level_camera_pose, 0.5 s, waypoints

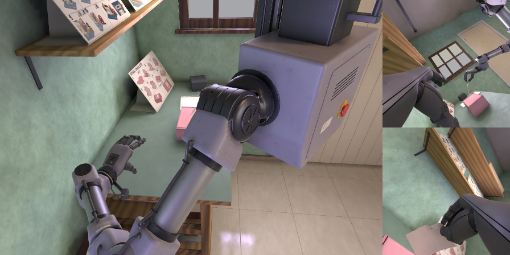R 35 627 1120, -72 58 38, -59 -80 10, 0, tips 15 41 123, 21 57 125, 5 55 125, -11 52 121, -29 54 109. L -215 596 672, 28 61 74, -22 79 -57, 96, tips 15 12 123, 26 -105 124, 5 -106 126, -16 -107 122, -40 -102 103. Base. Camera 1653, -2 58 81, 100 4 0
R509657530428558538441420510000t500500500i500500500m500500500r500500500l500500500 L446649418528561574478579443096t500500500i500500500m500500500r500500500l500500500 B500500500

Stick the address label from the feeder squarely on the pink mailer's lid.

R499656546443565550428431508017t500487501i500504500m500505500r499508501l498509500
